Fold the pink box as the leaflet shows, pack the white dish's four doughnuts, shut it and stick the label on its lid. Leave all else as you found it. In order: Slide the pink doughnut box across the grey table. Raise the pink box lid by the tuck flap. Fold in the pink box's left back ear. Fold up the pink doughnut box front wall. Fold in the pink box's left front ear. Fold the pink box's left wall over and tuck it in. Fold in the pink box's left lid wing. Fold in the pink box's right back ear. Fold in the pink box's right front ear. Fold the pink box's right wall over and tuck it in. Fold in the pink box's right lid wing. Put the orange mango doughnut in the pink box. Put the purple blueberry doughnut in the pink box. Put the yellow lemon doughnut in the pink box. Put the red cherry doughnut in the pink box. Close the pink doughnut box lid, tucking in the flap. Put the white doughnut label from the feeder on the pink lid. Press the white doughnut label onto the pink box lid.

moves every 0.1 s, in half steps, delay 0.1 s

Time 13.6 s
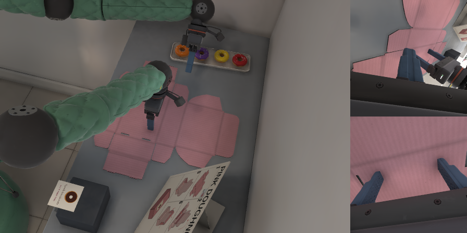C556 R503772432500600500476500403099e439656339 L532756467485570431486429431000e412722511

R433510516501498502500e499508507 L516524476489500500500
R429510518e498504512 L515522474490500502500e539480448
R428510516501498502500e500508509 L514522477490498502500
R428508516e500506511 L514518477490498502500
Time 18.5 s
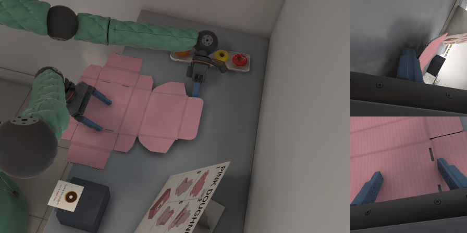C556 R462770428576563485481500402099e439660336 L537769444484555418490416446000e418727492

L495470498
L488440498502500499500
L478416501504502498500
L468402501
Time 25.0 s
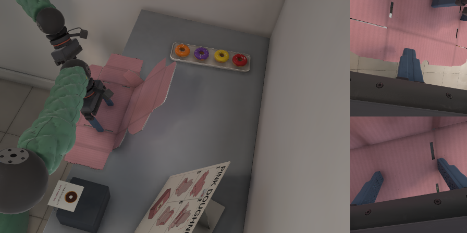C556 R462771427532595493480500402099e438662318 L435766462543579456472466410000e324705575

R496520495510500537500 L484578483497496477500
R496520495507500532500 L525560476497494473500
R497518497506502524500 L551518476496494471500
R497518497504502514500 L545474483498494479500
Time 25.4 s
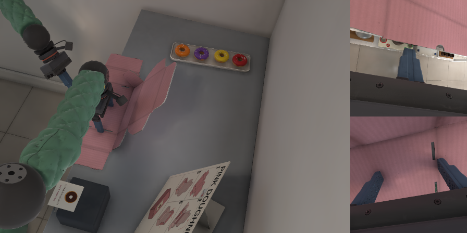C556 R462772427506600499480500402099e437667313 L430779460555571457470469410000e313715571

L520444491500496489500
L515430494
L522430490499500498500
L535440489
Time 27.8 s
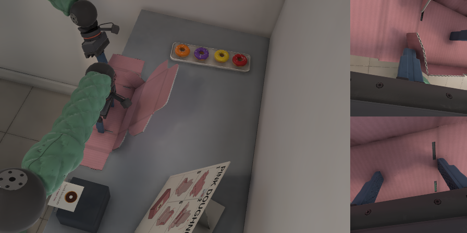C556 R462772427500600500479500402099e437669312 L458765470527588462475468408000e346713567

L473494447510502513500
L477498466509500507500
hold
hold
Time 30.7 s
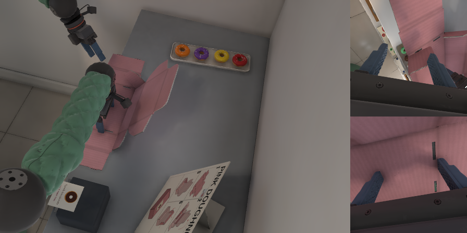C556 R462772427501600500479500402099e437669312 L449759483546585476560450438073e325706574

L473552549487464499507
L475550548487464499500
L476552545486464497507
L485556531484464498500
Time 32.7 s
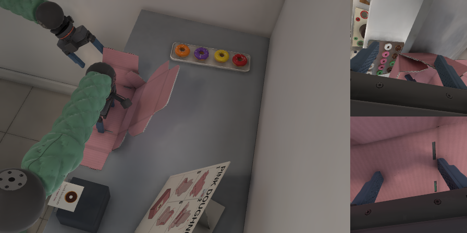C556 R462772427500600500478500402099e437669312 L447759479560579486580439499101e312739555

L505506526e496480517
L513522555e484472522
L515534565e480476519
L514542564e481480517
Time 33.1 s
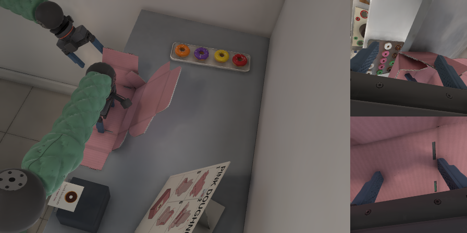C556 R462772427500600500478500402099e437669312 L449761483560579486579439499101e309735558

L510548554
L508544544
L506536534
L504522520
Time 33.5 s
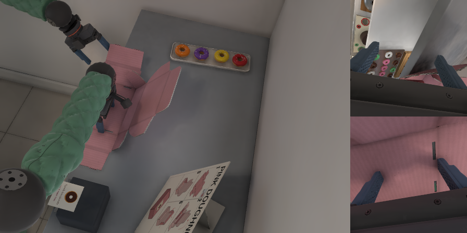C556 R462772427500600500478500402099e437669312 L451770494560579486580439499101e306733559

hold
L497498499
hold
R492512497501496502496
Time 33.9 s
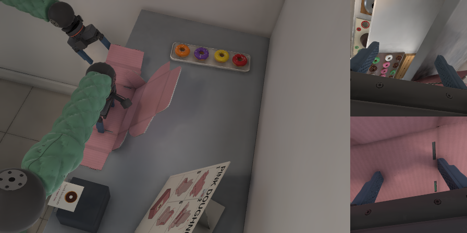C556 R462772427500600500478500402099e437669312 L452773496560579486580439499101e305733559

R492490497501498502500
R493462494501502502489e501480493
R496430491507510506500e500472480
R495420489511516510496e496482465
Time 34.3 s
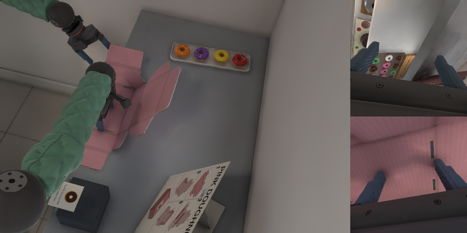C556 R462770426499600500477500403088e437667311 L452773496560579486580440499101e305733559

R497434482513522516500e492496456
R497454482516524521497
R500460480518526523500
R498464481518526523496
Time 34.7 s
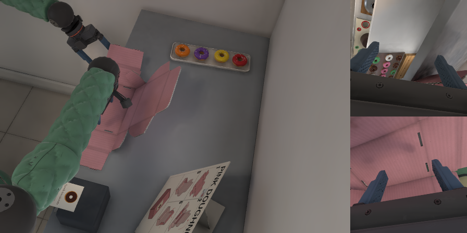C556 R462756423489599510463506407081e435664301 L451773496560579486580439499101e305733559

R498462481518526523500
R498462481518526521497
R498460481519526520500
R498460481520526522496
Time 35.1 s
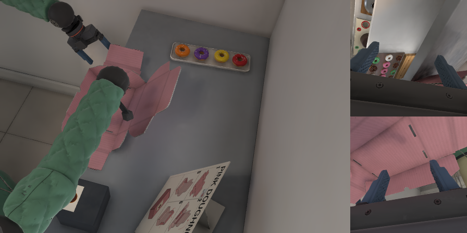C556 R462748419477594526445510417074e432669289 L452773496560579486580440499101e305733559

R498462481518524521500e481524462
R500460480518526521496e482520464
R501458482518526523500
R501460482518526523497
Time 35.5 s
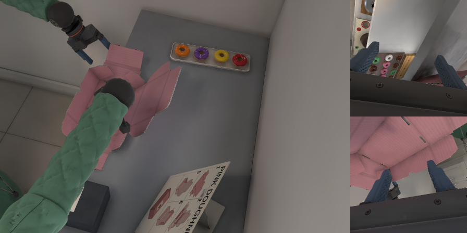C556 R462740416470585543428510431066e427673278 L452773496560579486580439499101e305733559

R503458481518526523500
R502460480519526520496
R503462481519526520500
R505462482518526521500
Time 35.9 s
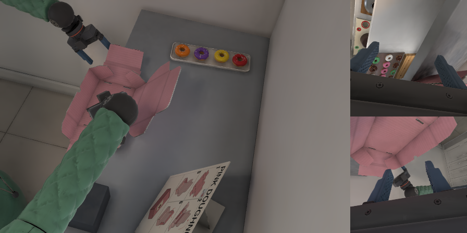C556 R463732412467573560415505447059e421678268 L452773496560579486580440499101e305733559

R511468484518524521500
R518472486518524521497
R525480487520526522500e480536485
R532488488520526522500
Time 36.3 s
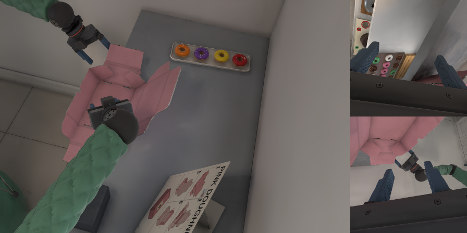C556 R466725409470559575407497464056e415684261 L452773496560579486580440499101e305733559

R539494490518526523500
R543498493518526521500
R543498494518526521500
R545500494519526520500
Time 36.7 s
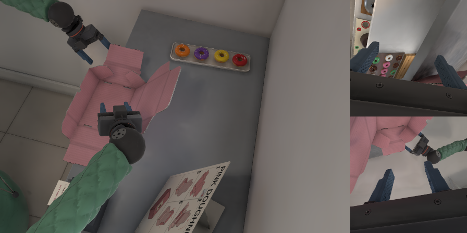C556 R474724407477544587403485482056e411691258 L452773496560579486580440499101e305733559

R546498491519526520500
R548502490518528521500
R548500490518526521500e490538513
R547500493519526520500e489540516
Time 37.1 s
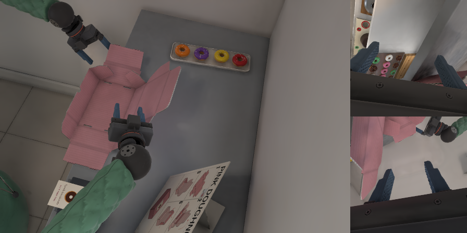C556 R485725406489529595404471498056e408701258 L452773496560579486580440499101e305733559

R546500491519526520500e486550519
R548500490518528523500e480566524
R550500489518528521500e481564526
R546502491518526521500e482562529
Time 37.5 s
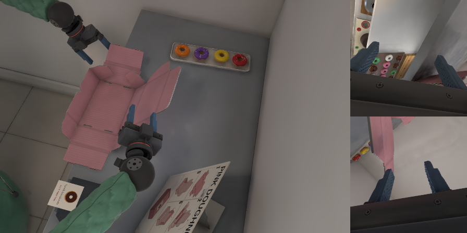C556 R496725404504516599411456511056e404710260 L452773496560579486580440499101e305733559

R538500492516522517500e485556531
R527500493512516512500e490542526
R515496494507510506500
R503496497
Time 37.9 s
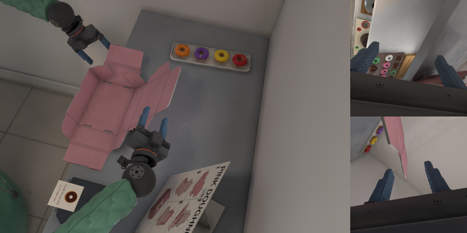C556 R505726402519506598420443519056e400721264 L452773496560579486580440499101e305733559

hold
hold
R507502510502500504493
R513506520501502508479
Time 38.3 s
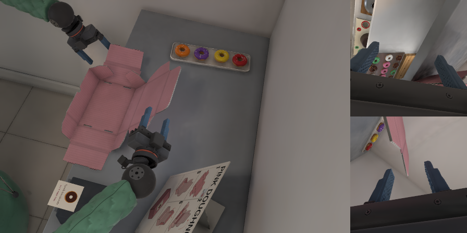C556 R505726402520505598421442519056e400721264 L452773496560579486580439499101e305733559

R515506529
R510502528501502502476
R503500527
R501498517
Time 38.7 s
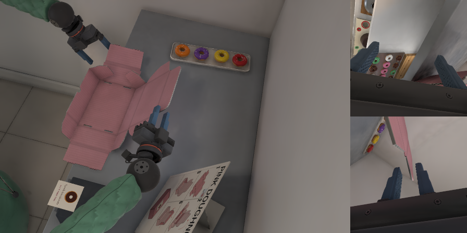C556 R508728408521505598423439520026e403722269 L452773496560579486580440499101e305733559

R501496506
hold
hold
R497498499500500500474
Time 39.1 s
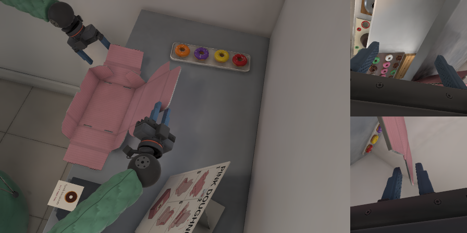C556 R509728410521505598423439520026e404722271 L452773496560579486580440499101e305733559

hold
hold
hold
R496494500
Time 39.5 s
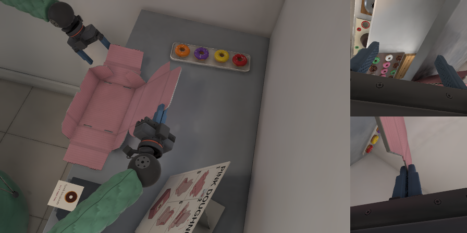C556 R509728411521505598423439520002e404722271 L452773496560579486580440499101e305733559

R484488503499500492500
R469480505495500483500
R456472508493500473500
R444468511490498467500
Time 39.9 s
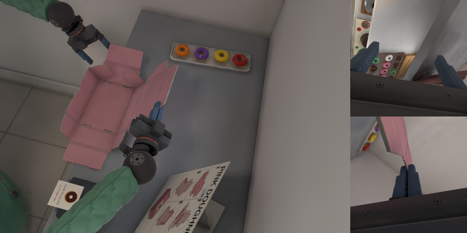C556 R503725412522506597417449522002e402722268 L452773496560579486580440499101e305733559

R438470514489498465500
R436474514491500465500e492494482
R436478514491500465500
R436480514489498465500
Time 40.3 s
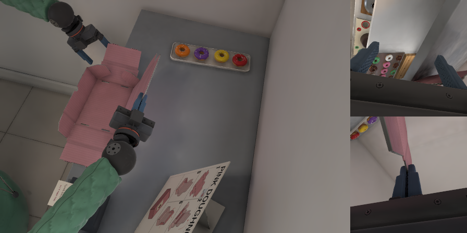C556 R492720415524506597408470524002e400720264 L452773496560579486580439499101e305733559

R435486515489498465500
R435492515490498467500
R443496514492498471500
R456502510493498479500
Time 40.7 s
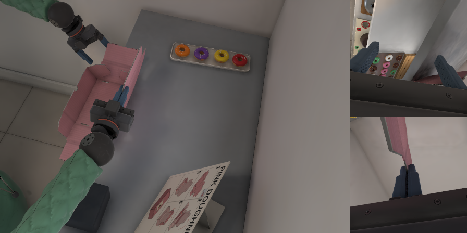C556 R479716418525506597403496525002e398717259 L452773496560579486580439499101e305733559

R476504504
hold
hold
hold
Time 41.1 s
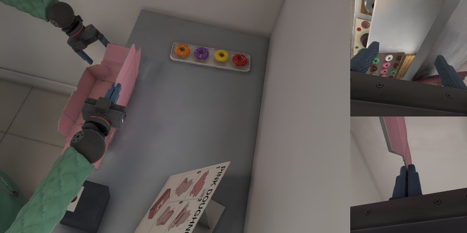C556 R475716419525506597403503525002e398716257 L452773496560579486580439499101e305733559

hold
R496504500498500501500 L497492497
R491504500 L491474484500502500500
R487506501 L482456469500502500497
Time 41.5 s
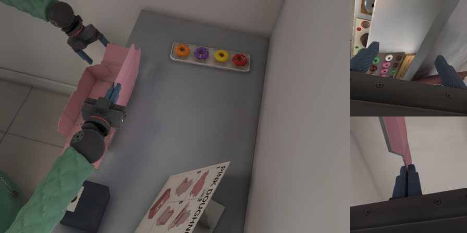C556 R475716419525506597403504525002e398716257 L451772496560579486580440499101e305733559

R486506502 L478444453496502500500e515496504
R486506502 L478442444490500502500
L484450437485498505500
L490460432478496505497
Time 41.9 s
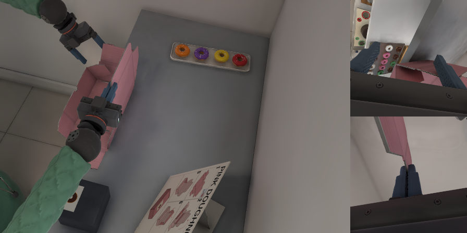C556 R472716420525506597403504525002e398715256 L447762486559579482580440501098e307732560

L502470440470492506500
L513476449467490505500
L519482457474492500500e522538466
L524486464483498496500
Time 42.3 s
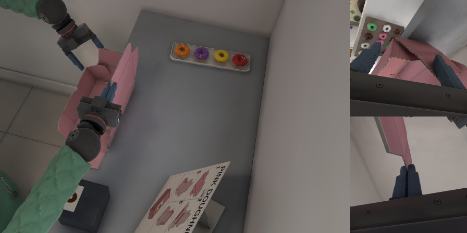C556 R472716420525506597403504525002e398715256 L449756473558575468582446520095e311743551

L530490469496508491500
L536492472509514485500
L527492473520518485500
L512492477526522489500
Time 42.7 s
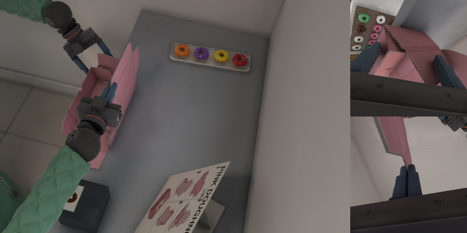C556 R472716420525506597403504525002e398715256 L456755468561571466579440513095e316745550

L503494481529526492500
L499498483526528495497
L497502482525530498500
L495506483524530500500
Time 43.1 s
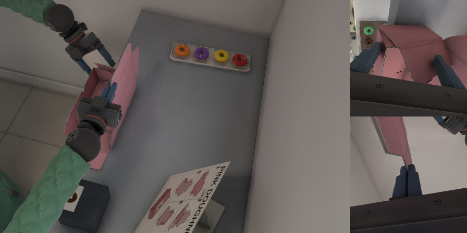C556 R472716420525506597403504525002e398715256 L457754464558575469575436486093e324740554

L495510485526528509497
L495514485526524515493
L496518486528522519500
L495520489527520521500
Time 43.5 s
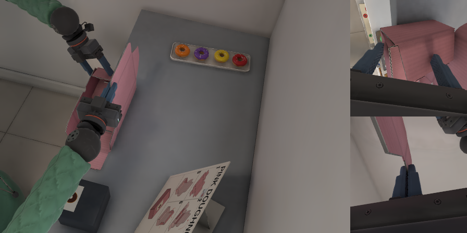C556 R472716420525506597403504525002e398715256 L456757461547584474575446461085e335733557

L496522495526518524500
L496522502525516526516
L496520511525516528500
L496518517522518525515
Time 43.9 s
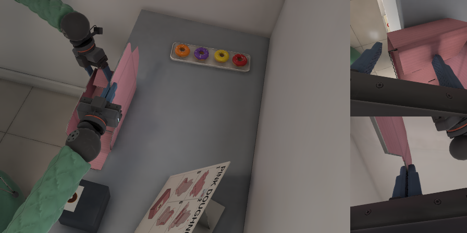C556 R472716420525506597403504525002e398714256 L456762461529595485576468443101e348732555

L504514520522524515500
L510510518519530503500
L515508515518534497500
L516506513518534492500
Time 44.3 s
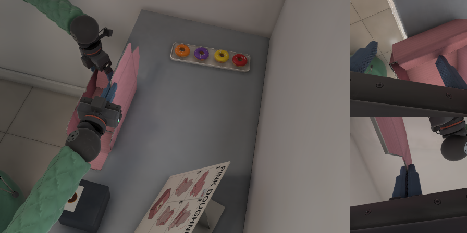C556 R472716420525506597403504525002e398714256 L457764465520598495565483426106e356728554

L521504508516532487500
L522504506514530483495
L524502505514530481500
L524500500513530479490
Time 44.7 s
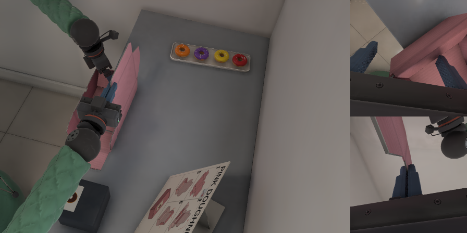C556 R472716420526506596403504525002e399714256 L462766467529596500543487411102e358725556

L526500500514528477500
L525500498514528477490
L522498495511530480500
L519498494507532482488
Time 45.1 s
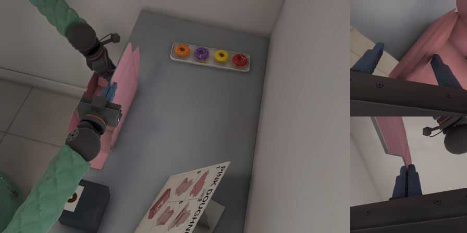C556 R472716420526506596403504525002e399714256 L467766467545589501520491403086e357722558

L519498489507534482500e501484508
L519498489508534483486
L517498488508534483500
L515500489506532484485
